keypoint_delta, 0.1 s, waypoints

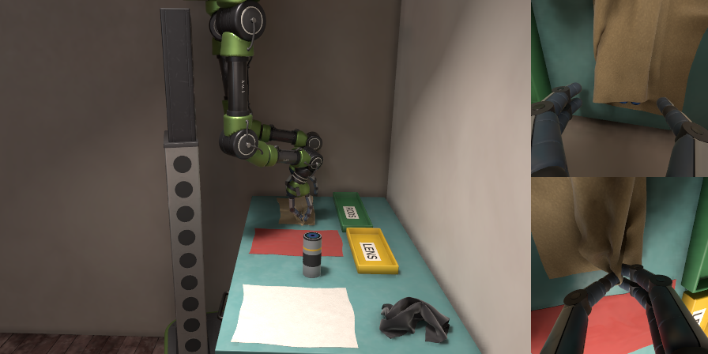R 147 654 1658, 22 98 -1, 97 -22 -5, 0, tips 0 -7 146, 12 5 147, -12 4 148. L 161 642 1925, 12 99 -1, -99 12 6, 105, tips 0 62 146, 12 -60 147, -12 -60 147. Base. Camera 1491, 0 28 96, 100 1 0

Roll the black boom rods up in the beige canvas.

R502506500t500526485i500482490m500478488 L493497499508500500498499500t500500500i500500500m500500501 B500500500
